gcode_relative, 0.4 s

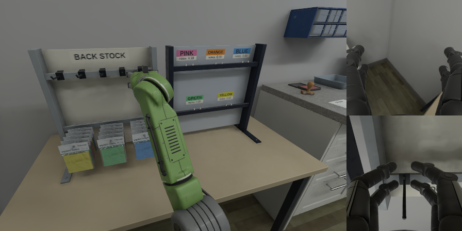R 749 57 353, 98 19 -9, -19 98 0, 22, tips 18 -19 147, 18 19 146, -18 19 147, -18 -19 147. L 325 587 371, 52 83 -20, 85 -48 21, 126, tips 18 74 147, 18 -74 147, -18 -74 147, -18 74 147. Base. Head -5 27. Camera 124 -6 510, 89 -8 -46, -9 -100 0

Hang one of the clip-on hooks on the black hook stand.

T1 G91 G1 X0.0 Y0.0 Z0.0 A0.0 B0.0 C0.0 S11.9
T1 M100 (thumb) 0.0 5.4 0.4
T1 M100 (index) 0.0 -4.8 -0.5
T1 M100 (middle) 0.0 -5.5 -0.4
T1 M100 (ring) 0.0 5.5 -0.4
